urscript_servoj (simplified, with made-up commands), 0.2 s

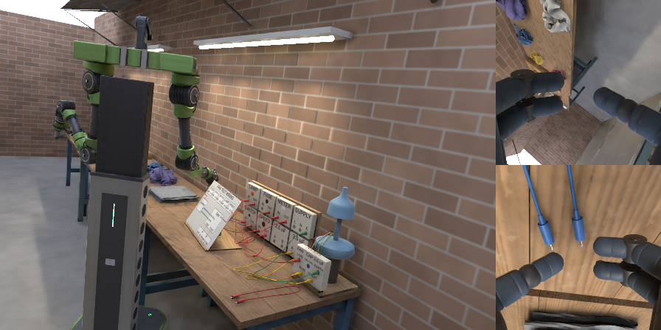R joints 18 10 65 -9 -34 -152, 565 -362 57, 11 14 -98, -80 60 -1, 24, tips 0 -21 129, 12 21 130, -12 20 130. L joints 59 -4 139 1 -104 -91, 362 505 418, 75 -1 -66, -47 69 -55, 24, tips 0 21 130, 12 -20 131, -12 -20 130. Torso joints 822. Base. Camera -1825 -616 808, 98 1 -19, 4 -99 13
right: servoj([0.3113, 0.1712, 1.1409, -0.1535, -0.5991, -2.6451])
right: rq_move(206)
right: set_thumb([0.000, -0.021, 0.129])
right: set_index([0.012, 0.021, 0.130])
right: set_middle([-0.012, 0.020, 0.130])
left: servoj([1.0243, -0.0734, 2.4341, 0.0098, -1.8214, -1.5808])
left: rq_move(206)
left: set_thumb([0.000, 0.021, 0.130])
left: set_index([0.012, -0.020, 0.131])
left: set_middle([-0.012, -0.020, 0.130])
set_torso([0.822])
set_base([0.000, 0.000, 0.0000])

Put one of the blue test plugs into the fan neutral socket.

right: servoj([0.3166, 0.1987, 1.0573, -0.1311, -0.5484, -2.6860])
right: rq_move(227)
right: set_thumb([0.000, -0.013, 0.125])
right: set_index([0.012, 0.015, 0.128])
right: set_middle([-0.012, 0.015, 0.128])
left: rq_move(205)
left: set_thumb([0.000, 0.021, 0.129])
set_base([0.000, 0.000, 0.0001])
